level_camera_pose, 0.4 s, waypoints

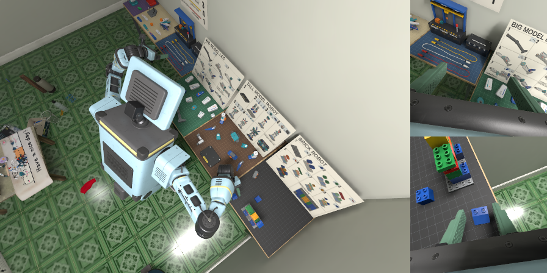R 136 1179 53, 28 74 -61, -91 0 -42, 48. L -321 901 917, 53 58 62, 77 0 -64, 110. Base. Camera 1223, -3 94 35, 100 4 0
R534795263528574439409500458048 L420725479553558562577500436110 B500500500

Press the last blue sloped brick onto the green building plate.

R534800263528574439409500458048
